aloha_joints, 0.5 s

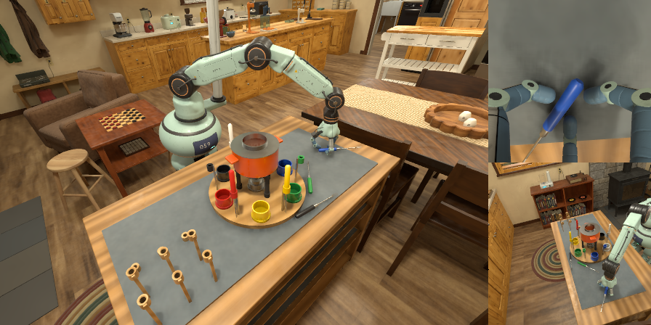R joints -33 59 61 -5 54 -106, 527 361 13, 0 0 -100, -79 62 0, 38, tips 0 -27 133, 23 14 133, -23 14 132. Torso joints 284. Base. Camera 973 -476 639, -62 49 -61, 65 75 -6
[-0.580, 1.024, 1.065, -0.086, 0.946, -1.850, 0.27, 0.000, -0.027, 0.133, 0.023, 0.014, 0.133, -0.023, 0.014, 0.132, 0.284, 0.000, 0.000, 0.000]

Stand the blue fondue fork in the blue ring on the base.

[-0.580, 1.029, 1.067, -0.086, 0.938, -1.848, 0.19, 0.000, -0.021, 0.132, 0.019, 0.011, 0.133, -0.019, 0.011, 0.132, 0.284, 0.000, 0.000, 0.000]
